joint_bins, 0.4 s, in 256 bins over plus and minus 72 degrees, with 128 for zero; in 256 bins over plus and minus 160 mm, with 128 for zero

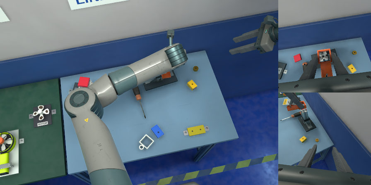R joints 56 54 -50 90 -91 65 -30, 717 -310 197, 37 52 -77, 82 -58 0, 56. L joints 79 17 -85 94 -129 84 75, 726 9 179, 49 -2 -87, -3 -100 1, 46. Torso joints 763. Base. Camera 154 213 1123, 43 -7 -90, -22 -98 -3

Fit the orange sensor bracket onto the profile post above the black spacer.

128 128 128 128 128 128 128 112 126 126 127 126 125 130 134 83 128 128 128 128
